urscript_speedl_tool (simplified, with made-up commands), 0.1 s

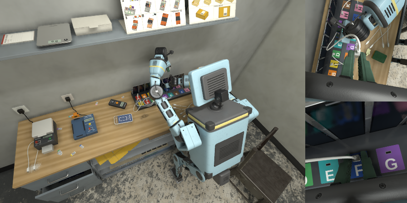R 229 1176 1129, -22 85 48, 91 1 40, 20. L 182 830 998, 39 91 16, 40 -1 -91, 10. Base. Camera 2036, 5 78 62, 100 -6 0

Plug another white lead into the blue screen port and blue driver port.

right: speedl(in_tool([0.004, 0.001, -0.027, 0.00, 0.00, 0.00]), a=5)
right: rq_move(201)
left: speedl(in_tool([0.000, 0.000, 0.000, 0.00, 0.00, 0.00]), a=5)
left: rq_move(255)
set_base([0.000, 0.000, 0.00])
